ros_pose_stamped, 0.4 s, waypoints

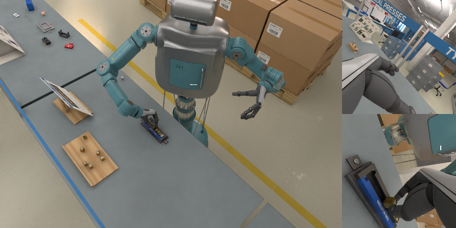R 399 -115 52, 25 43 -87, -84 54 2, 5, tips 15 32 124, 15 61 126, 6 44 65. L 417 281 384, 39 -89 -25, -90 -42 8, 96, tips 15 12 123, 21 -106 124, 4 -106 125. Base. Camera 1203 133 1251, -60 -12 -79, -23 97 3
right_pose: {position: {x: 0.3987, y: -0.1145, z: 0.0521}, orientation: {x: -0.462, y: 0.849, z: 0.133, w: 0.220}}
right_gripper: {position: 0.0052}
right_thumb: {thumb_x: 0.0150, thumb_y: 0.0323, thumb_z: 0.1244}
right_index: {index_x: 0.0153, index_y: 0.0606, index_z: 0.1263}
right_middle: {middle_x: 0.0065, middle_y: 0.0443, middle_z: 0.0649}
left_pose: {position: {x: 0.4168, y: 0.2807, z: 0.3838}, orientation: {x: 0.678, y: -0.405, z: 0.500, w: 0.356}}
left_gripper: {position: 0.0960}
left_thumb: {thumb_x: 0.0151, thumb_y: 0.0119, thumb_z: 0.1231}
left_index: {index_x: 0.0212, index_y: -0.1056, index_z: 0.1243}
left_middle: {middle_x: 0.0041, middle_y: -0.1061, middle_z: 0.1253}
base: {forward: 0.0000, left: 0.0000, turn_left: 0.000}

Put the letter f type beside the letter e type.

right_pose: {position: {x: 0.3990, y: -0.1131, z: 0.0482}, orientation: {x: -0.462, y: 0.849, z: 0.134, w: 0.218}}
right_gripper: {position: 0.0000}
right_thumb: {thumb_x: 0.0158, thumb_y: 0.0413, thumb_z: 0.1224}
right_index: {index_x: 0.0164, index_y: 0.0519, index_z: 0.1239}
right_middle: {middle_x: 0.0064, middle_y: 0.0443, middle_z: 0.0647}
left_pose: {position: {x: 0.4158, y: 0.2804, z: 0.3835}, orientation: {x: 0.678, y: -0.405, z: 0.501, w: 0.356}}
base: {forward: 0.0001, left: -0.0002, turn_left: 0.000}
